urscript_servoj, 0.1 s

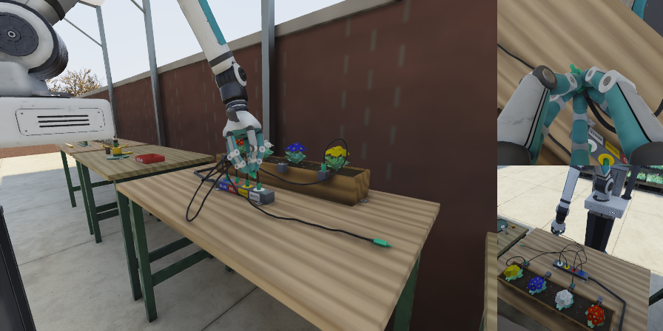R joints 16 29 123 -41 35 -54, 447 -211 976, -10 -36 -93, 27 89 -38, 12, tips 0 -10 144, 11 -4 148, 10 12 145, -10 13 145, -11 -3 148. Torso joints 791. Base. Camera 27 -643 1119, 68 70 -22, 72 -70 -3
servoj([0.2842, 0.5038, 2.1501, -0.7223, 0.6099, -0.9358])
rq_move(236)
set_thumb([0.000, -0.010, 0.144])
set_index([0.011, -0.004, 0.148])
set_middle([0.010, 0.012, 0.145])
set_ring([-0.010, 0.013, 0.145])
set_little([-0.011, -0.003, 0.148])
set_torso([0.791])
set_base([0.000, 0.000, 0.0000])

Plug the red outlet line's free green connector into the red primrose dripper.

servoj([0.2113, 0.4603, 2.1660, -0.5178, 0.6172, -1.0048])
rq_move(255)
set_thumb([0.000, -0.005, 0.141])
set_index([-0.008, 0.002, 0.136])
set_middle([0.002, 0.002, 0.138])
set_ring([-0.003, 0.003, 0.138])
set_little([0.008, 0.003, 0.136])
